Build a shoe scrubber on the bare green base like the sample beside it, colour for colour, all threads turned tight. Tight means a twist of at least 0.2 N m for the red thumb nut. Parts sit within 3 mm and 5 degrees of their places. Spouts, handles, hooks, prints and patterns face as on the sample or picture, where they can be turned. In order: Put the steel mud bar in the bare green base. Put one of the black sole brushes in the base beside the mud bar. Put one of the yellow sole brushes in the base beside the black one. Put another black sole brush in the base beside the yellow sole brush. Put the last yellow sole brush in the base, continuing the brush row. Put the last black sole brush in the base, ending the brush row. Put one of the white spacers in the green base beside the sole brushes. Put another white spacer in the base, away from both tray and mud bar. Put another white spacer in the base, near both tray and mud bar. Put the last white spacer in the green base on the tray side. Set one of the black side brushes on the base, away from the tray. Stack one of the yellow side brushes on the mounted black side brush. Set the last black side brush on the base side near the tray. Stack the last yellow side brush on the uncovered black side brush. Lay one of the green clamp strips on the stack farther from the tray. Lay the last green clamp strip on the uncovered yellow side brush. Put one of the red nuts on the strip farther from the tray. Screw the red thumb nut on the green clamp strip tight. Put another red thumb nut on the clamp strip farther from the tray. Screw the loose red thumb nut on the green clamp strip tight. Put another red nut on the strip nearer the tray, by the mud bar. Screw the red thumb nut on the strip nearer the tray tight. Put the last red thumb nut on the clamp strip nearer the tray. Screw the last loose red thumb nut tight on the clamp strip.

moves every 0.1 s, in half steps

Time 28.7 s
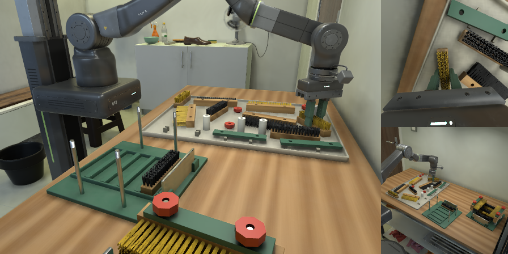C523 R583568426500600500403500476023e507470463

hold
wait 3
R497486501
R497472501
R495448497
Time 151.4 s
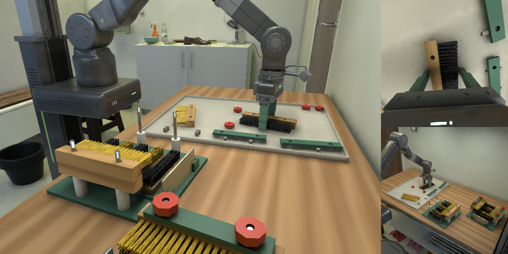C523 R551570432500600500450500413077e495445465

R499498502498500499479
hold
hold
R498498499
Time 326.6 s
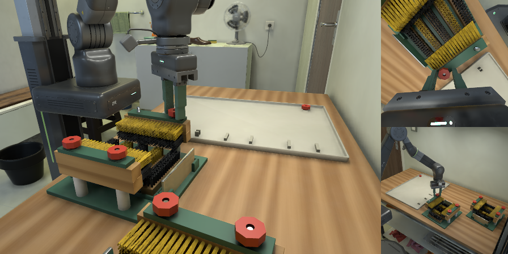C523 R487546385500600500437500577037e455421442

R499498502500398500500
R496498503500398500500
R496498503500398500500
R499498502500398500500
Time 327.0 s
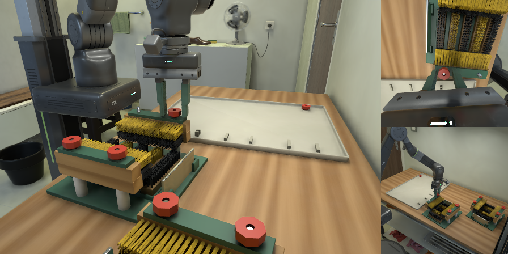C523 R487545385500600500401500511037e455421442

R499498502500398500500
R499498502500396500500
R499498502498396499500
R499498502498398499500
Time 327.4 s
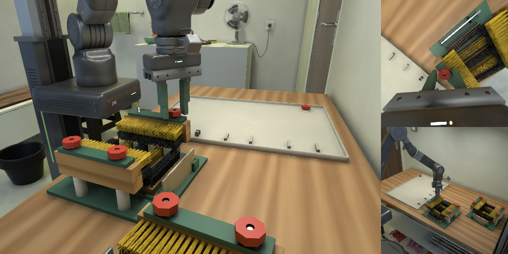C523 R487546385500600500422500437037e455421442

R498498504500398500500
R498498504500398500500
R499498502500398500500
R499498502500398500500
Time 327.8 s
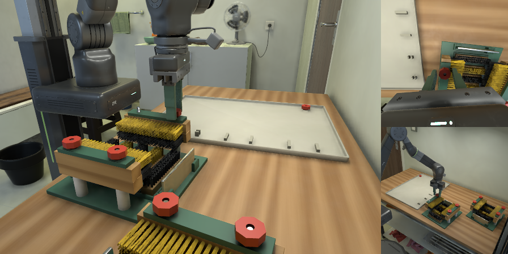C523 R487545385500600500489500401037e455421442

R499498502500396500500
R497498501498396499500
R497498501498398499500
R498498504500398500500
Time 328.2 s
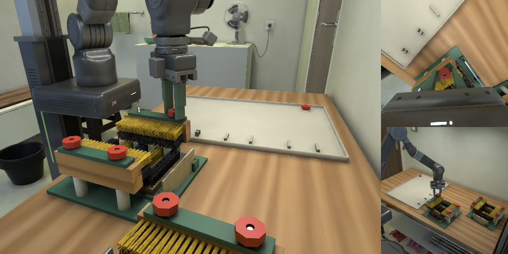C523 R487545385500600500563500422037e455421442

R499498502500398500500
R499498502498398499500
R499498502498398499500
R498498504500396500500
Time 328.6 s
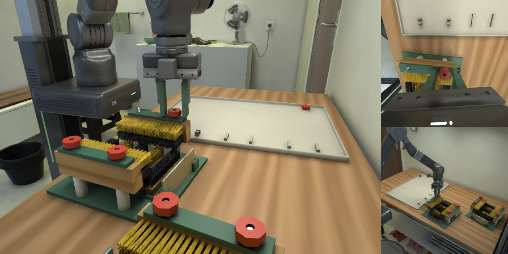C523 R487545385500600500599500489037e455421442

R499498502500404500500
R499498502500442500500
R498498504500480500500
hold
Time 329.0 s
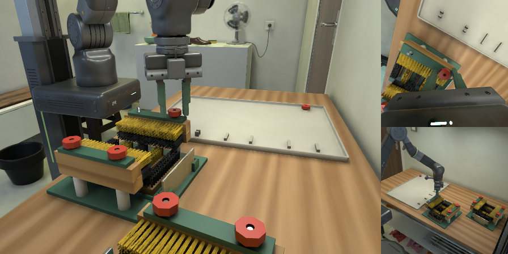C523 R487545385500600501597500526037e455421442

R499498502498500499478
hold
hold
hold
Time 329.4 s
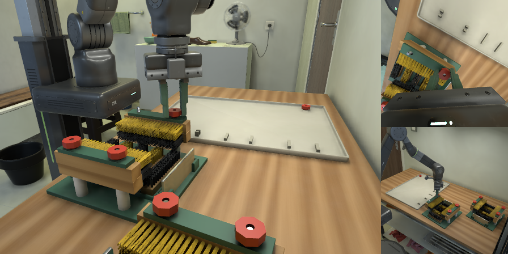C523 R487545385500600500597500526027e455421442

hold
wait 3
R497498501500544500500
R497498501500588500500
R497498501500602500500
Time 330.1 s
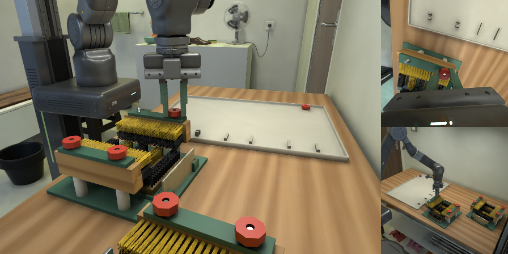C523 R487546385500600500600500493026e455421442

R497498501500602500500
R496498503500602500500
R496498503500602500500
R496498503500604500500
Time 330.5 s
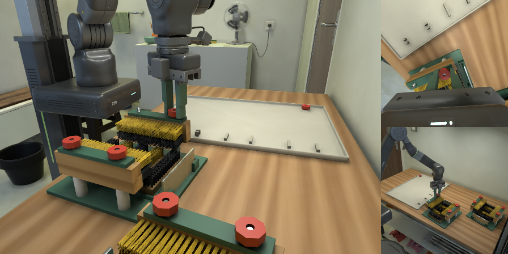C523 R487546385500600500566500425026e455421442

R496498503501604498500
R496498503501602498500
R496498503501602498500
R496498503501604498500
